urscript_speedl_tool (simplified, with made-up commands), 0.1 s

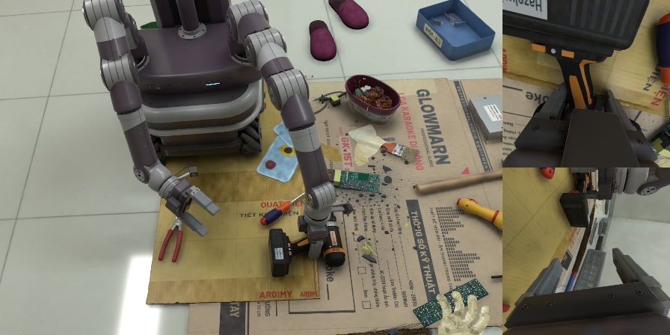R -224 1187 793, 74 31 -60, 41 -91 3, 94. L 56 1308 785, -10 99 -1, -8 0 100, 70. Camera 1335, -7 77 63, 100 9 0

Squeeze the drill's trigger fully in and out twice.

right: speedl(in_tool([0.000, 0.000, 0.000, 0.00, 0.00, 0.00]), a=5)
right: rq_move(0)
left: speedl(in_tool([0.001, 0.000, 0.000, 0.00, 0.00, 0.00]), a=5)
left: rq_move(20)
